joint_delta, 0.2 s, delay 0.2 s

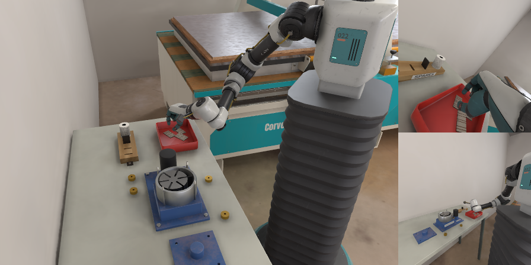R joints -26 41 104 -19 -101 118, 212 -581 86, -4 -41 -91, -24 -88 41, 9, tips 15 30 124, 15 64 126, 6 43 74, -10 40 66, -21 39 60. Torso joints 457. Base. Camera 1114 103 754, -72 -44 -53, -52 86 -1

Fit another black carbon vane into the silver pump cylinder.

R727577293737534539495t501502500i500496500m500500501r499500500l500500501 B500500500
